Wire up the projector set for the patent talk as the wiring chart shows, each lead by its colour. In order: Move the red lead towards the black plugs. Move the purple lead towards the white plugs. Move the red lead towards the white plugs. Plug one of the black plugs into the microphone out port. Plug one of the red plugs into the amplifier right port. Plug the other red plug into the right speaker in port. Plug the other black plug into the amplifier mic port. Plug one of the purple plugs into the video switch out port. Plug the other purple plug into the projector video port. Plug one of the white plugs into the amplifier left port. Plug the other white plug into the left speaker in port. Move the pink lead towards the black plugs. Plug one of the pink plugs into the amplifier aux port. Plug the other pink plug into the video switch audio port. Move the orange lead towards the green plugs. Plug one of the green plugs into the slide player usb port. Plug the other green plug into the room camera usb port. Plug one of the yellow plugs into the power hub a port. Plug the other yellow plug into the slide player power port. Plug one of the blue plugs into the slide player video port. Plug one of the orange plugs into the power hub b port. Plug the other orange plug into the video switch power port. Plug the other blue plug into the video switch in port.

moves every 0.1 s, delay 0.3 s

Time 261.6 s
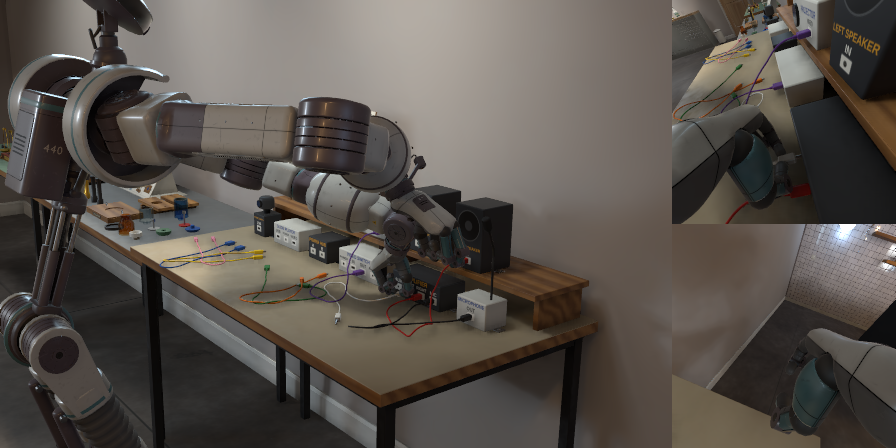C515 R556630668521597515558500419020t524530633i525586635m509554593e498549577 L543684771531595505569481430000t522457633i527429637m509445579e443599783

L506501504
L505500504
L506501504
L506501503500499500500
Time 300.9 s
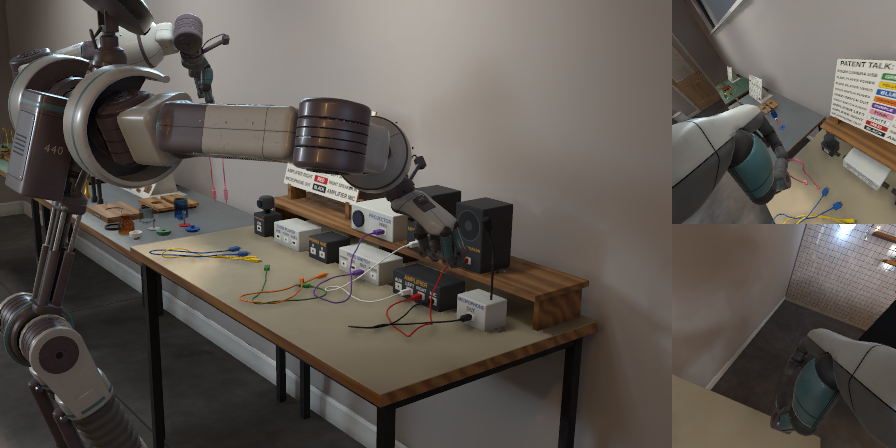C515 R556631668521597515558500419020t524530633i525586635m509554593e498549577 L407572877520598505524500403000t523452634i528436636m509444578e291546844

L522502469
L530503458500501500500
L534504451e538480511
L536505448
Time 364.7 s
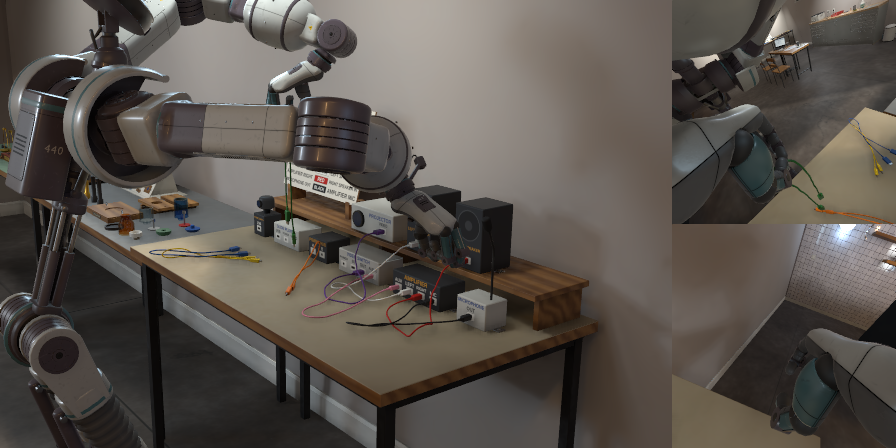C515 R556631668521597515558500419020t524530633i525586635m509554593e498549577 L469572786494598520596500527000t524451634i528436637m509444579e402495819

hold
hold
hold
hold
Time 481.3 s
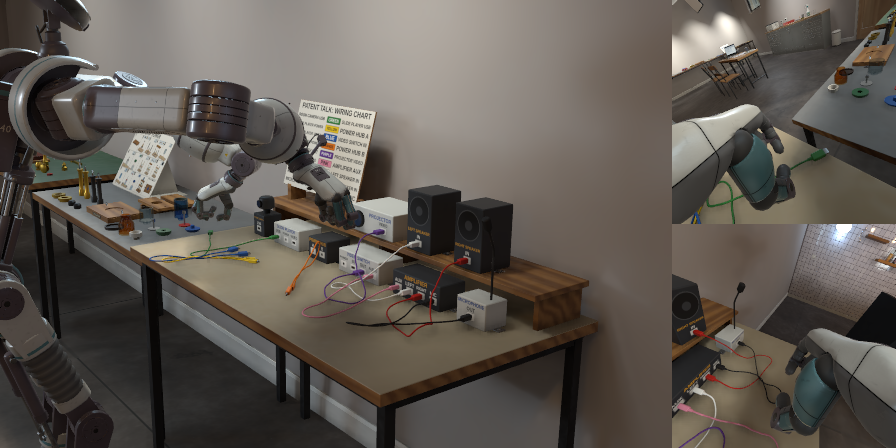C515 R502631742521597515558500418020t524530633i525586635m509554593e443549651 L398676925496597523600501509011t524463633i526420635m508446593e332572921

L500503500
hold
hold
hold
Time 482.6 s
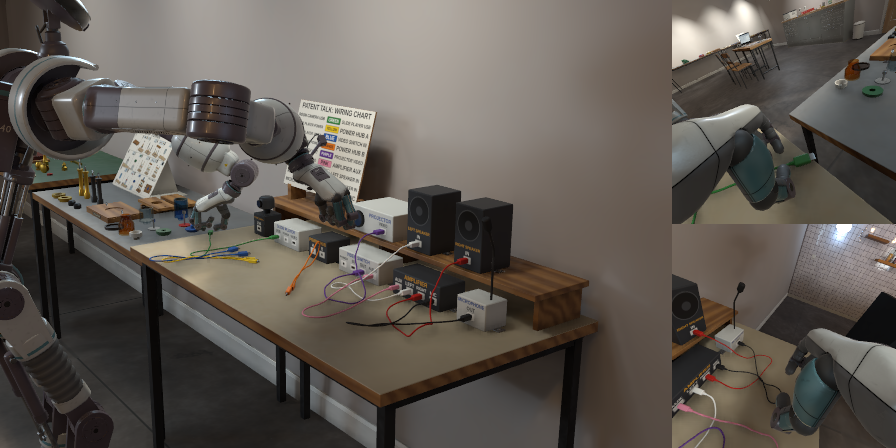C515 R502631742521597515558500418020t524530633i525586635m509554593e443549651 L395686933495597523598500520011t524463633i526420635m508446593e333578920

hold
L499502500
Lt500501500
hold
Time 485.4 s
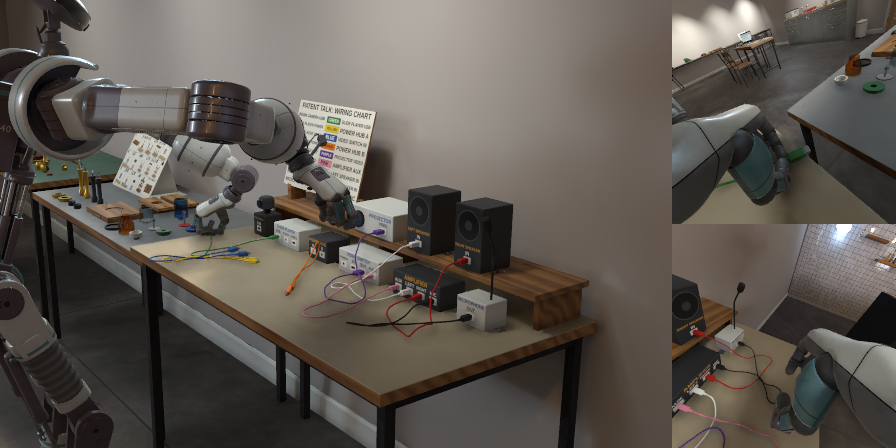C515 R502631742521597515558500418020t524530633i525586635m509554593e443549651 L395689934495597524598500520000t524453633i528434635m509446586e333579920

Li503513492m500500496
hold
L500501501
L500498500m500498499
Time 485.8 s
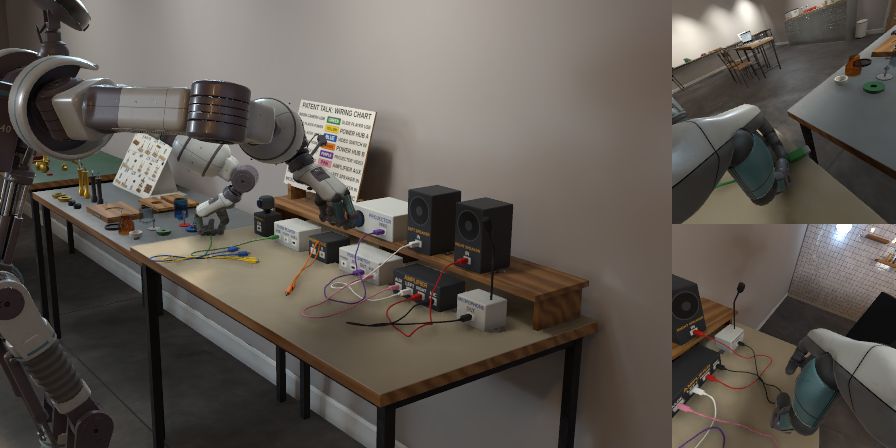C515 R502631742521597515558500418020t524530633i525586635m509554593e443549651 L395689934495597524598500520000t524453634i528434636m509446582e333579920

L500494499
L501485498e498488502
L502476496500502500500
L505471492500508500500
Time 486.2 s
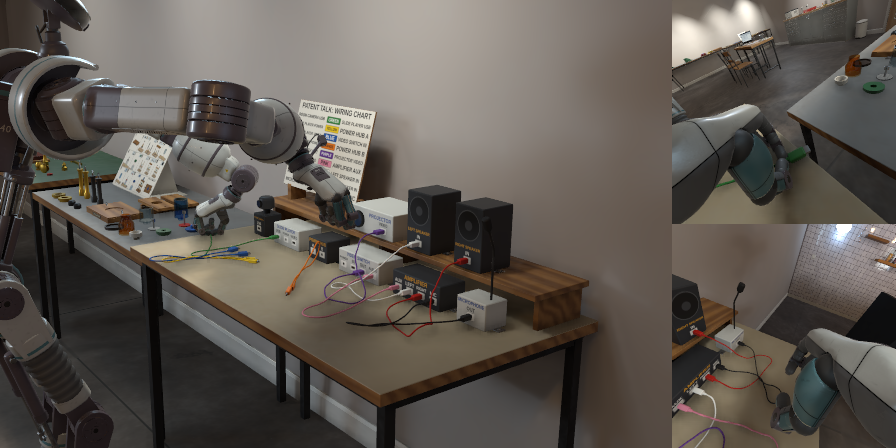C515 R502631742521597515558500418020t524530633i525586635m509554593e443549651 L395689934495597524598500520000t524453634i528434636m509445579e333579920

L507476487500516501500
L511480485500522502500
L513485484500525502500t502483491i503516490
L513490484500527502500t503481489i504518488
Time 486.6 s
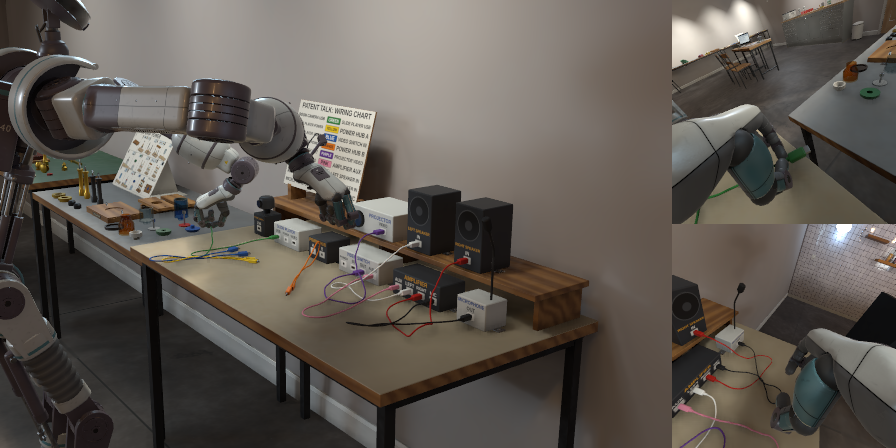C515 R502631742521597515558500418020t524530633i525586635m509554593e444549652 L396680932497597524599500513000t524453634i528434636m509444579e332572921

L513495484501527501500t503478487i504520486
L513498485501527501500t504475484i505523483
L512502484501527501500t505473482i506525481e508490497
L513506485501527501500t504476484i505523483e509491497
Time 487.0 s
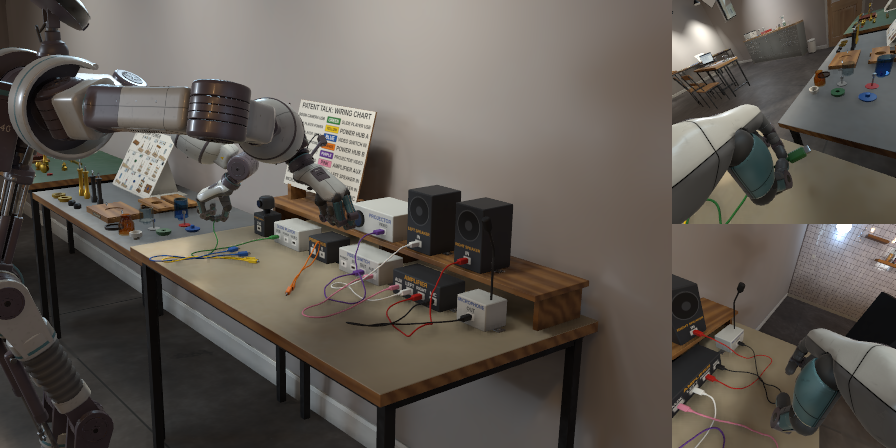C515 R502631742521597515558500418020t524530633i525586635m509554593e444549652 L402674925503597524597502478000t524453634i528434636m509444579e334566921

L515509486501527501500t504473482i506525481
L514515489500523501500t505472481i506526480
L515517496500518501500
L513517500500511500500
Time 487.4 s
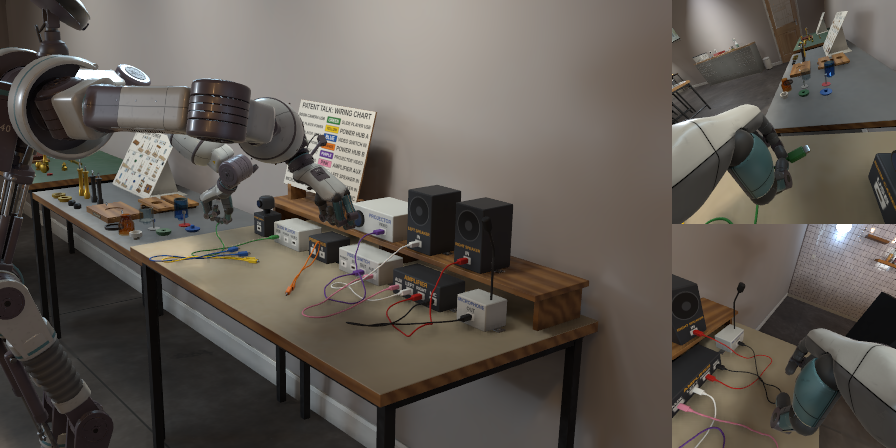C515 R502630742521597515558500418020t524530633i525586635m509554593e444549652 L407675919511597523582504444000t524453634i528434636m509444579e338563920

L509514502
L505508503
L502504502t504475483i505524482m500500499
Lt503478487i504521486m500499497
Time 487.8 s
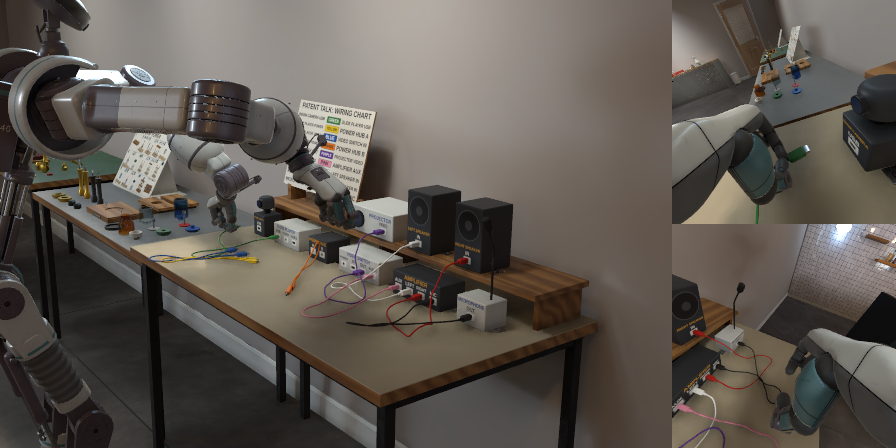C515 R502631742521597515558500418020t524530633i525586635m509554593e443549651 L413682917514597520568506427000t524452634i528434636m509444579e341565918

Lt503482489i504517488
L500500500t502486492i503514491
Lm500501501
hold
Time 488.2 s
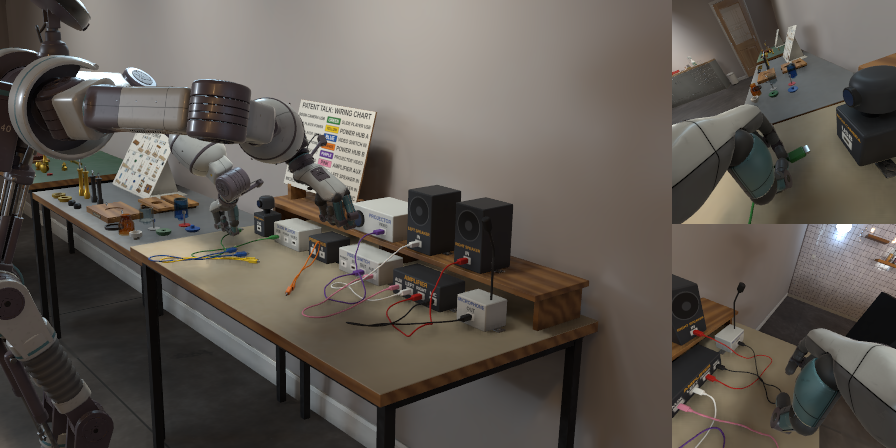C515 R502631742521597515558500418020t524530633i525586635m509554593e443549651 L414683918514597520568505427000t524452634i528434636m509443577e341566918

hold
L501500502500501501500
L503500503499502502500
L507499506497503504500
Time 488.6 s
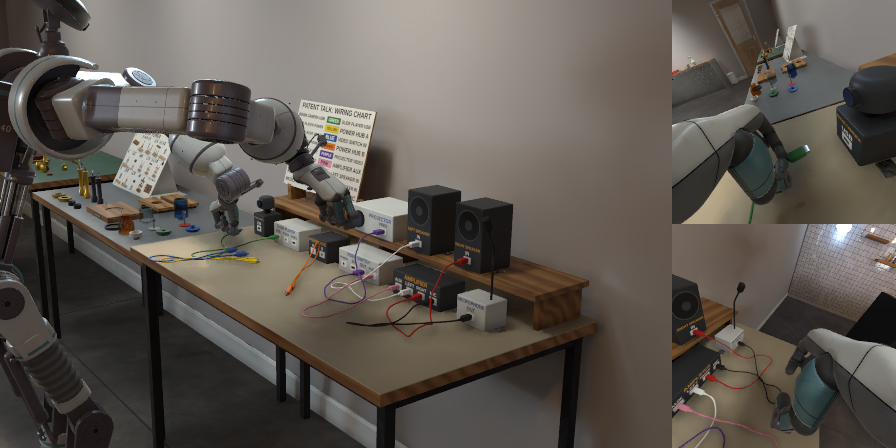C515 R502631742521597515558500418020t524530633i525586635m509554593e443549651 L414684918514597521568505427000t524453634i528434636m509444577e341566918

L510499509496504505500
L514499513495505507500
L516500514494506508500
L518500514495505507500
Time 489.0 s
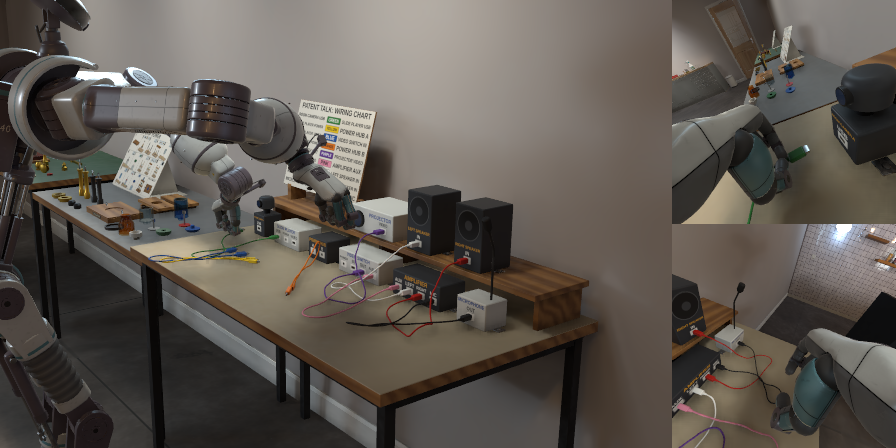C515 R502631742521597515558500418020t524530633i525586635m509554593e443549651 L416683920510598517565506424000t524453634i528434636m509444577e342566917

L518500514497504505500t502484491i503515490m500500501
L516500512
L513499511t502486492i503514491
L509499507
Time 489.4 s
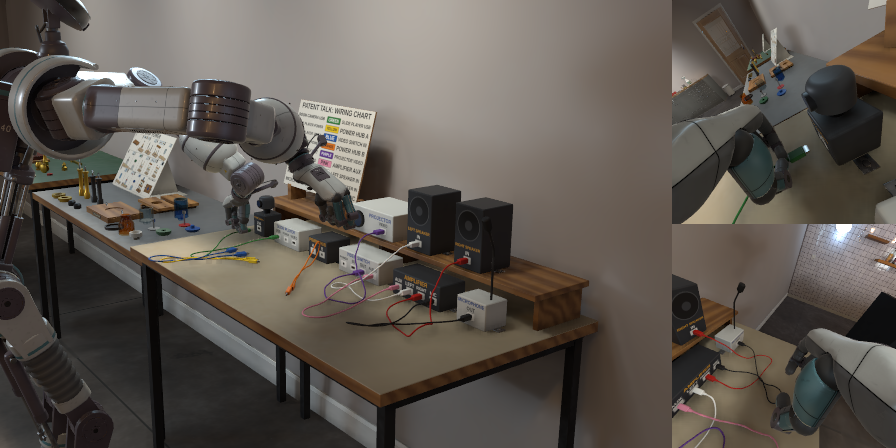C515 R502631742521597515558500418020t524530633i525586635m509554593e444549651 L423684925501599510559507419000t524453634i528434636m509444577e347566915

L506500504
L503500502
Lt503483490i504517489
Lt503480488i504519487
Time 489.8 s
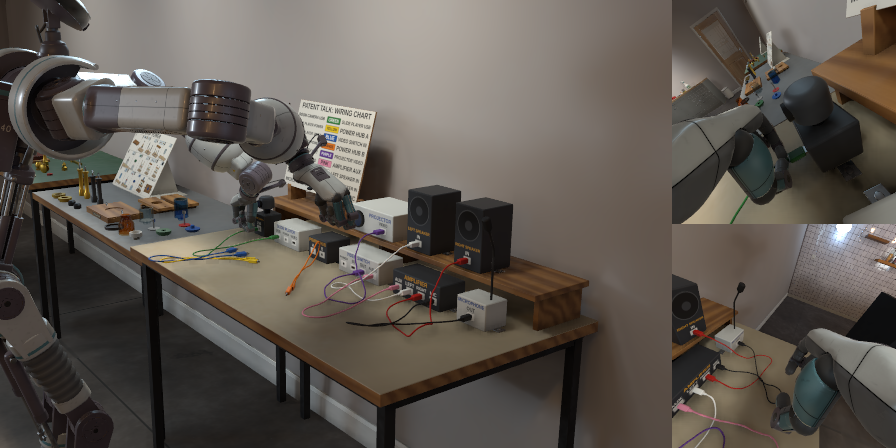C515 R502631742521597515558500418020t524530633i525586635m509554593e444549651 L426683928501600510558507419000t524453634i528434636m509444578e349567913

Lt504478486i505521485
Lt504475484i505523483
L502500502501500501500t505472480i506527479
L503499502502500502500
L503500501503500502500
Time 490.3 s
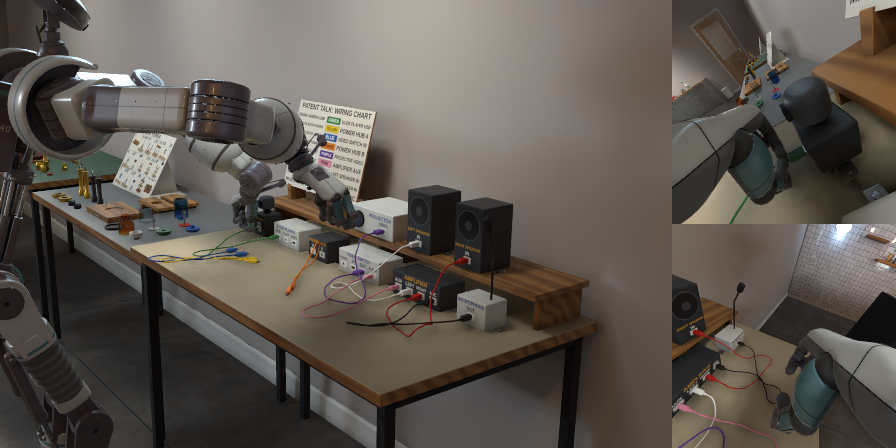C515 R502631742521597515558500418020t524530633i525586635m509554593e443549651 L426683928501600510558507419000t524452634i528434636m509444578e349567913

L504500501504499502500
L503501502502499501500
L503500503499500499500
L502500504497500497500
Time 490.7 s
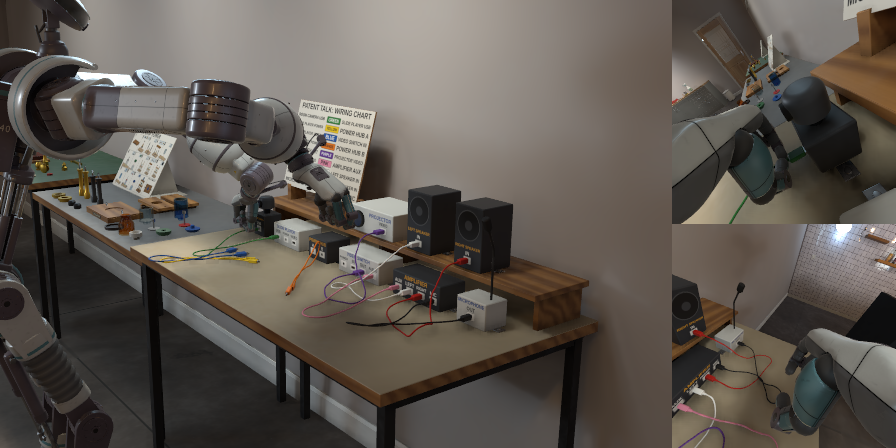C515 R502630742521597515558500418020t524530633i525586635m509554593e444549651 L427683928499599513558511419000t524452634i528434637m509444578e352568912

L502500503495500496500
L502500503495500496500
L502499503495500497500
L503500503497500498500
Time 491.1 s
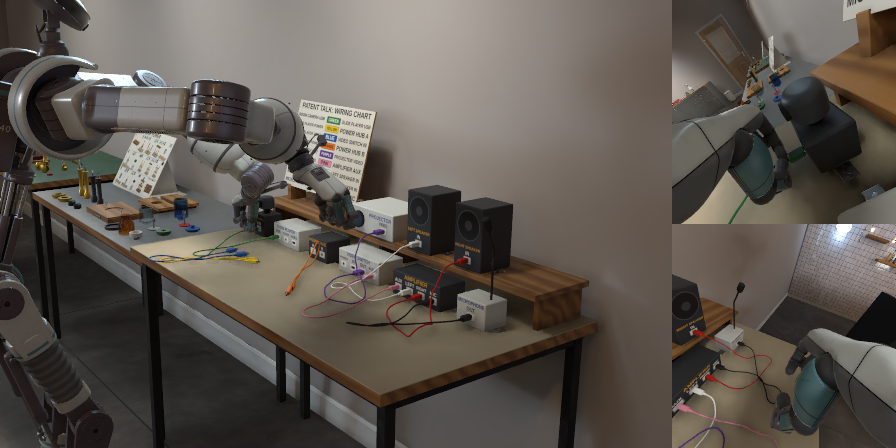C515 R502630742521597515558500418020t524530633i525586635m509554593e443549651 L427683928500599511558509419000t524452634i528434637m509444578e350568913

L503500502500500500500
L503500502502500501500
L503500502503500502500
L503500502503500502500
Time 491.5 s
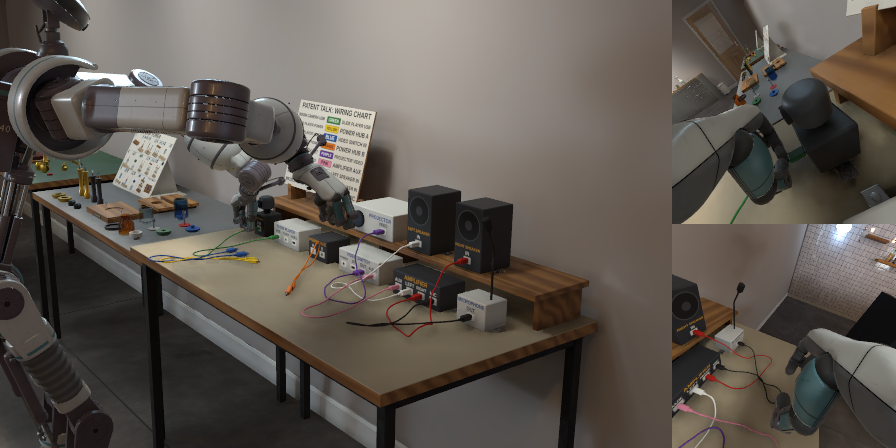C515 R502630742521597515558500418020t524530633i525586635m509554593e443549651 L427683929504600506558503419000t524452634i528434637m509444578e348567914

hold
hold
L503500503
L504500503503499502500
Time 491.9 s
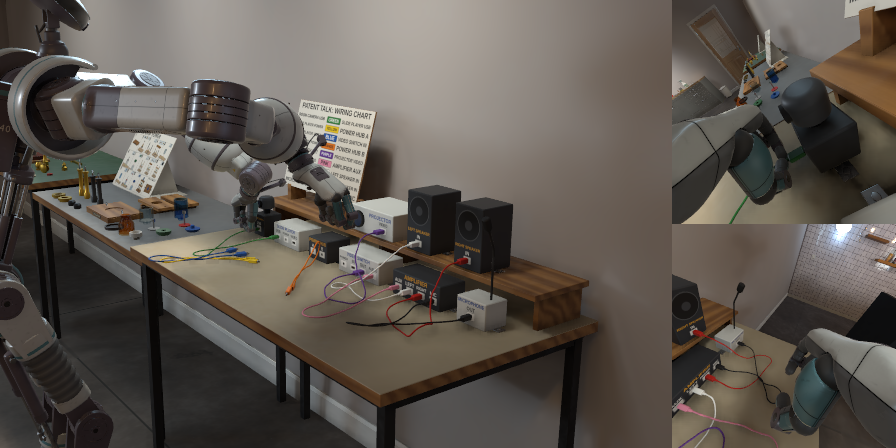C515 R502630742521597515558500418020t524530633i525586635m509554593e443549651 L427683929501600509558507419000t524452634i528434637m509444578e349568913

L506500503505499503500
L507500504504500503500
L508499505
L506500505498500498500
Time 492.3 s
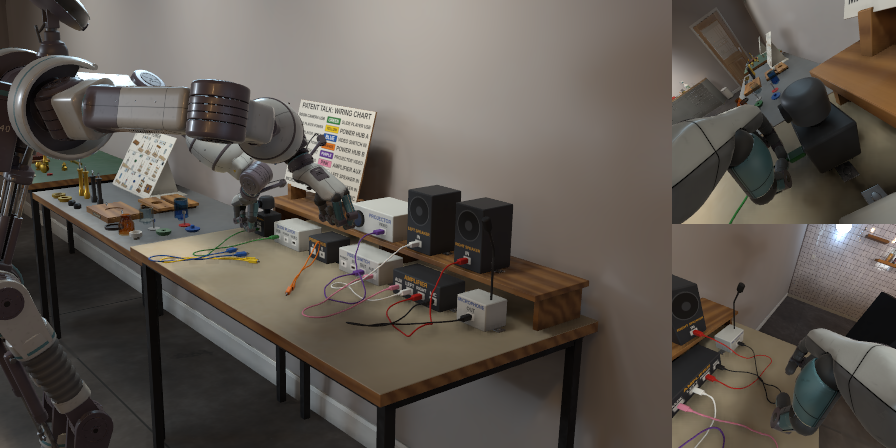C515 R502630742521597515558500418020t524530633i525586635m509554593e443549651 L427683929500599512558510419000t524452634i528434637m509444578e352568912

L506500505494500495500
L507501506493500494500
L508500507494500496500
L509501507498500498500
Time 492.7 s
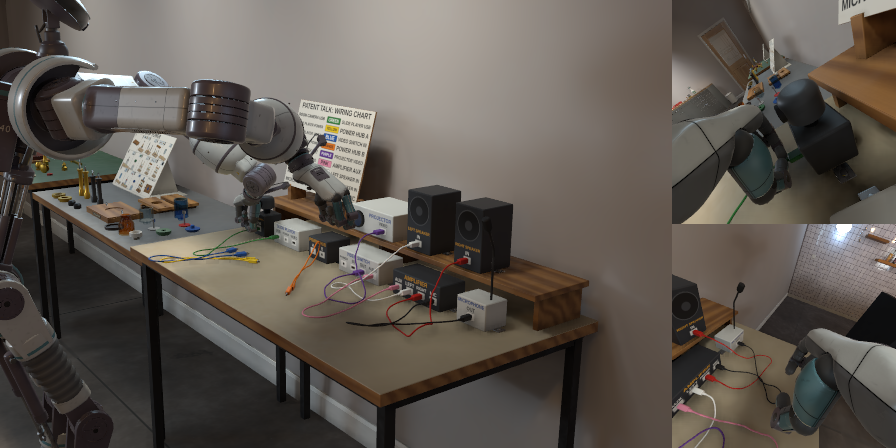C515 R502630742521597515558500418020t524530633i525586635m509554593e444549651 L428683929499599512558510419000t523452634i528434637m509444578e351568912

L511501507501500500500
L512501507504500502500
L512501507504500503500
L512501508
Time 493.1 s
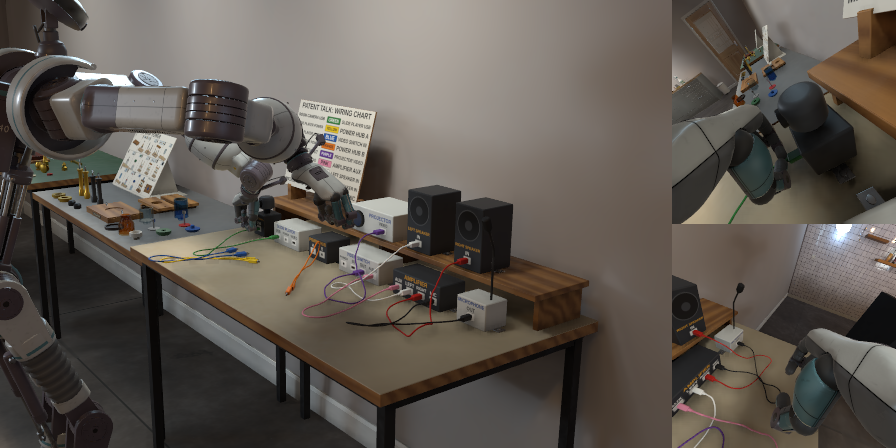C515 R501630742521597515558500418020t524530633i525586635m509554593e443549651 L428683929504600506558503419000t522452634i528434637m509444578e349568913

hold
L502503502
L502502502
hold
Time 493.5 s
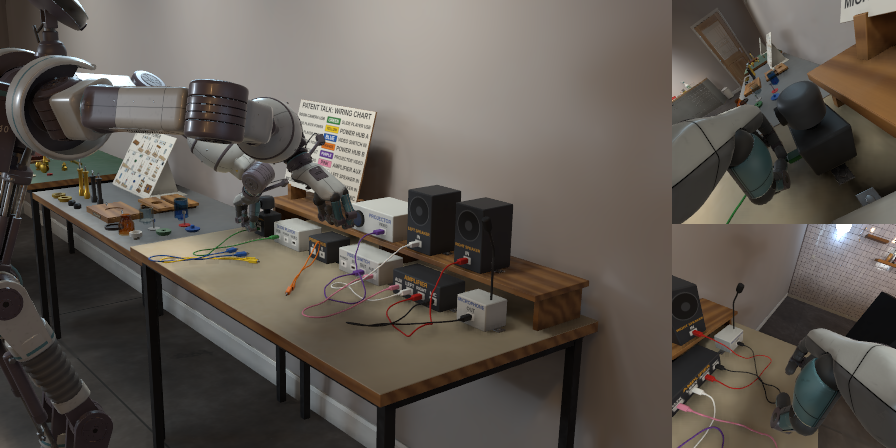C515 R501630742521597515558500419020t524530633i525586635m509554593e443549651 L428683929501599510558508419000t522452634i527434637m509444578e351569912

hold
hold
hold
L501501501500500500500
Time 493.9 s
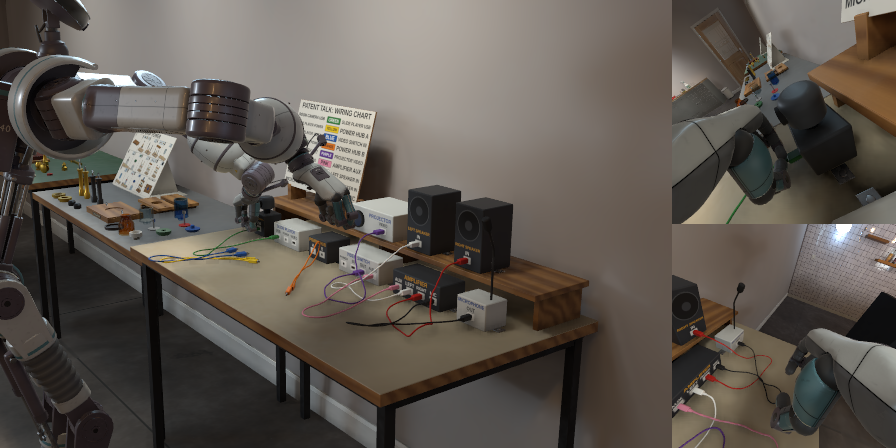C515 R502631742521597515558500418020t524530633i525586635m509554593e444549652 L428683929501599511558508419000t522452634i528434637m509444578e351568912

hold
hold
hold
L500500500500500500500
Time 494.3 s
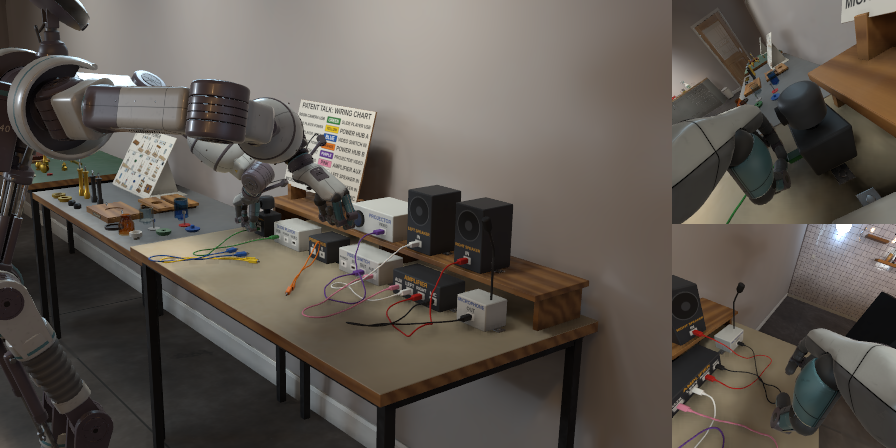C515 R502631742521597515558500418020t524530633i525586635m509554593e443549651 L428683929502599511559508419000t522452634i528434637m509444578e350568913

hold
hold
hold
hold
L500500500
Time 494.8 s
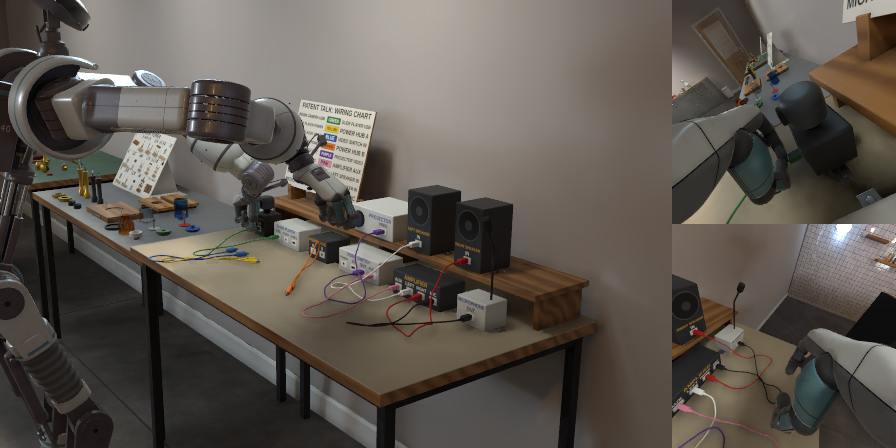C515 R502631742521597515558500418020t524530633i525586635m509554593e443549651 L428683929502599511559508419000t522452634i528434637m509444578e350568913

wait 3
L501500500t506475483i505524481m500500501
L502501502499500501500t504489491i502509490m500501506
L503501502t502507498i499490497m500503510
Lt502514501i498484499m500501509
Lt502516502i498482500
Lt500511502i498487501m500500503
Lt500503499i500497500m500500505
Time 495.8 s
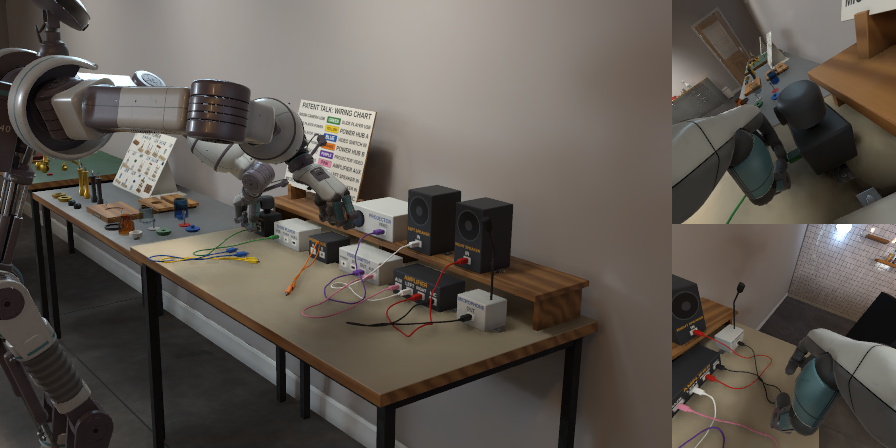C515 R502631742521597515558500418020t524530633i525586635m509554593e443549651 L428684929501600510559508419000t524454632i528431633m509446586e351568912

Lm500500504
L500499500t500499499
hold
Li500501500
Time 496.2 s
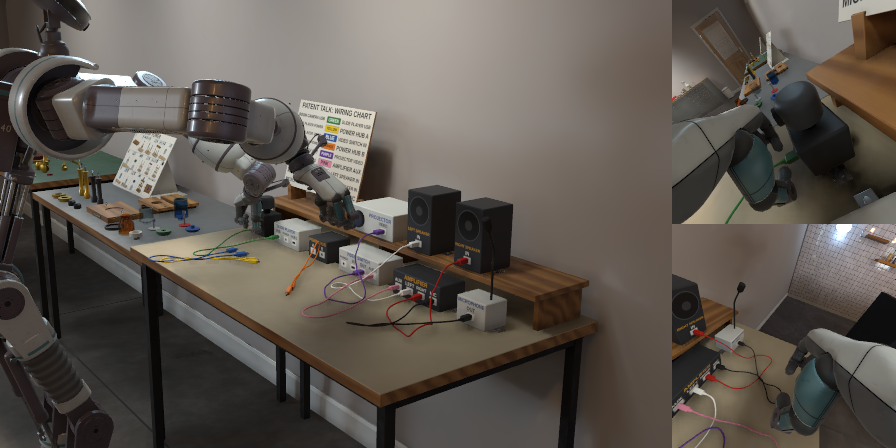C515 R502631742521597515558500418020t524530633i525586635m509554593e444549651 L429683930501600510559508419016t524467634i526416635m509446592e351568912

hold
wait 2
L498497499
L496493497
L490486493
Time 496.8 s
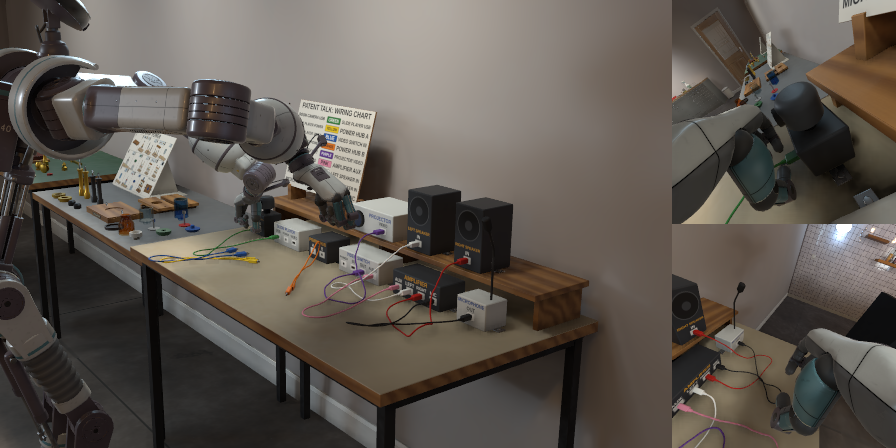C515 R502631742521597515558500418020t524530633i525586635m509554593e443549651 L429683930501600510559508419014t524466633i526418635m509446593e351568912

L482477487
L475470478500502499500
L470468468500504499500
L476473458500509497500
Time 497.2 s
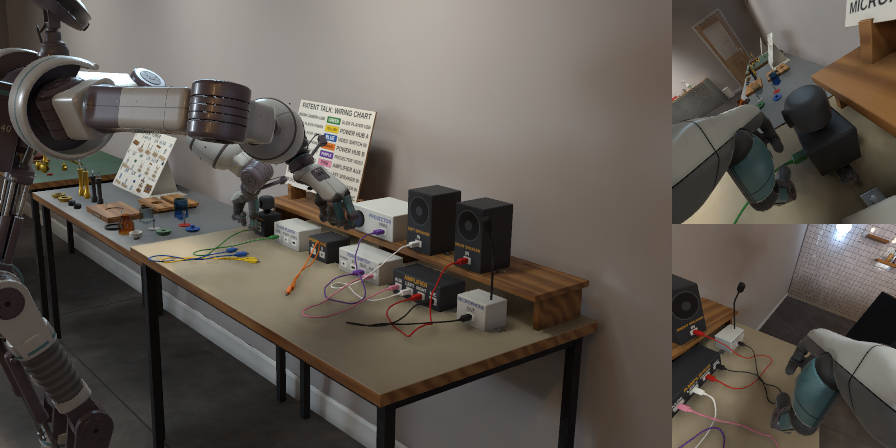C515 R502631742521597515558500418020t524530633i525586635m509554593e443549651 L425678927501599510559508419014t524466633i526418635m509446593e347564915

L489480451501514495500
L503487447501518494500
L511492447501520493500e508490496
L514497448500521492500
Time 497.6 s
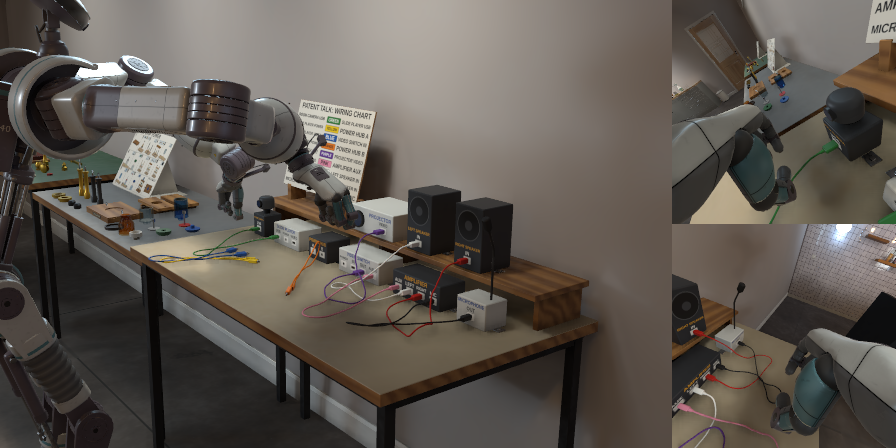C515 R502630742521597515558500418020t524530633i525586635m509554593e443549651 L416667912507599511549506413014t524466633i526418635m509446593e338555920

L514501449500522492500
L513506450499522492500
L514510451498521492500
L514514452497521492500
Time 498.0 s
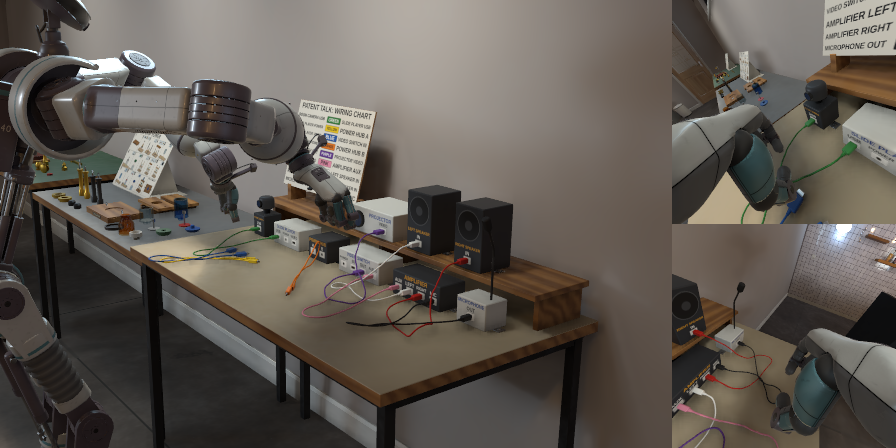C515 R502631742521597515558500418020t524530633i525586635m509554593e444549651 L422665891520598509523504403014t524466633i526418635m509446593e342553918

L514516452497521492500e513512493
L513520457497519492500e513514492
L513525467498514494500
L511525479498509496500
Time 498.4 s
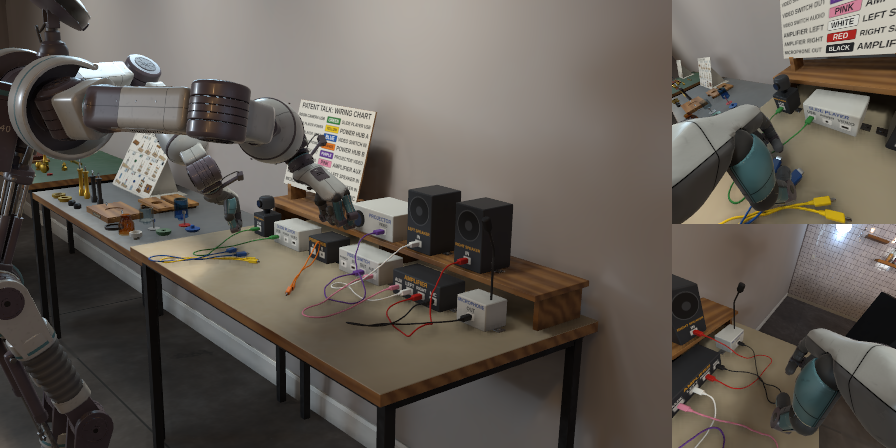C515 R502631742521597515558500418020t524530633i525586635m509554593e444549651 L427670871531595499494500400014t524466633i526418635m509446593e347557915

L507522490
L504514498
hold
hold
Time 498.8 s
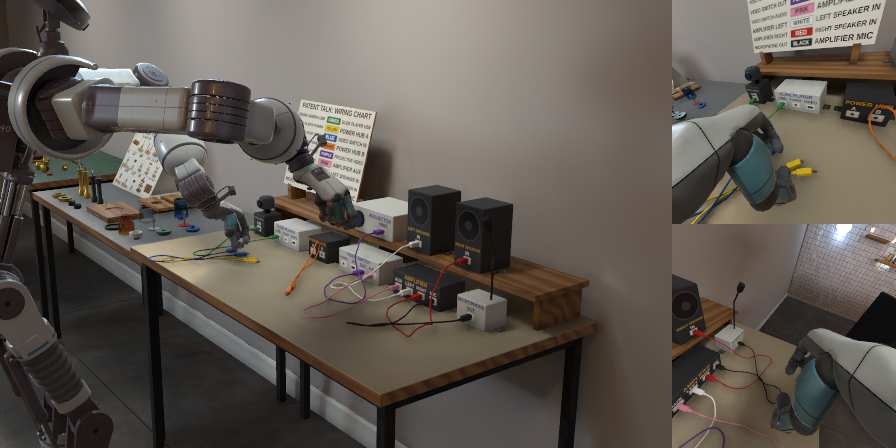C515 R502631742521597515558500418020t524530633i525586635m509554593e443549651 L432679860536593492480499402014t524466633i526418635m509446593e352564912

hold
hold
L501501500500501500500
L502502498500502500500
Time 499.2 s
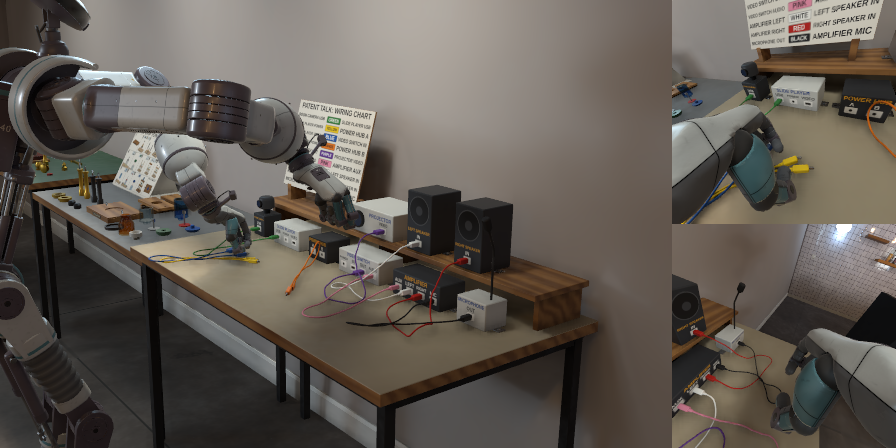C515 R502631742521597515558500418020t524530633i525586635m509554593e443549651 L432681860536593491480499402014t524466633i526418635m509446593e352565912

L503504494500505500500
L504506491501507499500
L506508490501508499500
L506509490500508500500
L506511492500506500500
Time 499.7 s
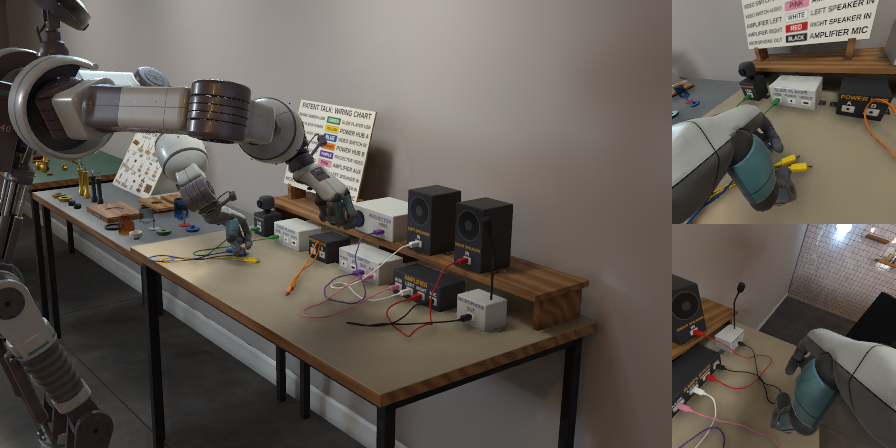C515 R502631742521597515558500418020t524530633i525586635m509554593e444549651 L433682859536593490475499403014t524466633i526418635m509446593e353566911

L503513493500504500500
L501511491
L500505487500501499500
L500504483i499499502e511505492
